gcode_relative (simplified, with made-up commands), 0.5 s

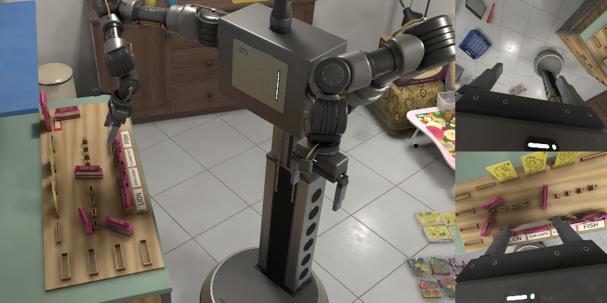R 390 -446 255, 35 -19 -92, -48 -88 0, 86. L 409 433 572, 0 0 -100, 0 -100 0, 110. Base. Camera 1228 952 1439, -56 -55 -62, -71 70 2

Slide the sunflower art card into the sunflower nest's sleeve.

T1 G91 G1 X-11.6 Y6.8 Z-1.2 A0.1 B0.2 C-0.3 S83.3
